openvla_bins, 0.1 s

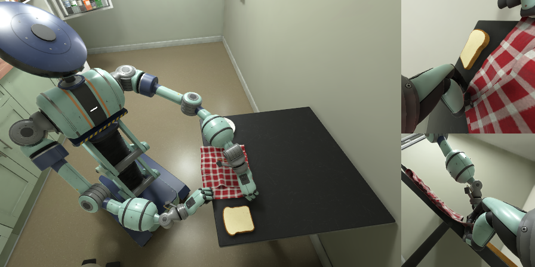R 53 275 854, 80 11 59, 39 -84 -38, 0, tips 18 37 107, 19 50 108, 6 45 63, -10 43 56. L 227 268 854, 50 55 67, -10 -73 68, 0, tips 17 -38 106, 19 -51 107, 6 -44 70, -10 -40 62. Camera 826, -5 -66 -75

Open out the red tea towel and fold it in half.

128 128 128 128 128 128 1 128 128 128 128 128 128 128 128 128 128 128 128 128 128 128 128 128 128 0 128 128 128 128 128 128 128 128 127 128 128 126
